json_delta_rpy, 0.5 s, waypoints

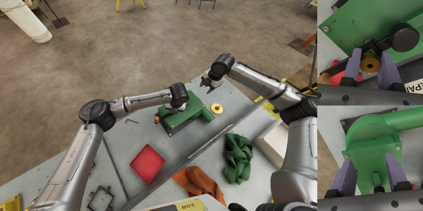R 524 -349 241, 0 0 -100, -93 -38 0, 49. L 437 -136 197, 0 0 -100, -36 -93 0, 30. Base. Camera 220 -11 753, 42 -8 -90, -18 -98 0

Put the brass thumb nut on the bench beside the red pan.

{"right": {"position": {"x": -0.2, "y": 0.3, "z": 0.2}}, "left": {"position": {"x": 0.2, "y": 0.0, "z": 8.0}, "grip": 0.28}, "base": {"forward": -0.1, "left": -0.1, "turn_left": 0.0}}
